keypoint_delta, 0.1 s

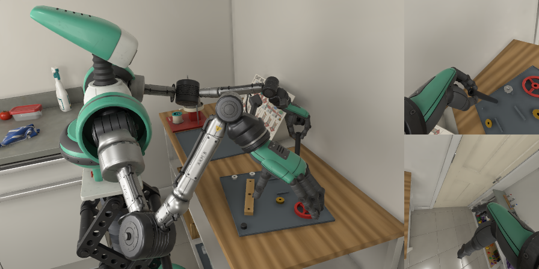R 132 421 531, -1 100 0, 91 1 -41, 96, tips 15 -12 123, 21 106 124, 4 106 125, -13 107 122, -28 104 102. L 316 588 1122, 0 100 0, -100 0 -7, 11, tips 14 -33 124, 24 -58 126, 6 -60 125, -10 -40 64, -21 -40 58. Base. Camera 816, -4 44 90, 100 8 0

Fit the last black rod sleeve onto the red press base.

R500500500 L489464519510500501488500501t502484495i498509497m500506497r500500497l501500498 B500500500
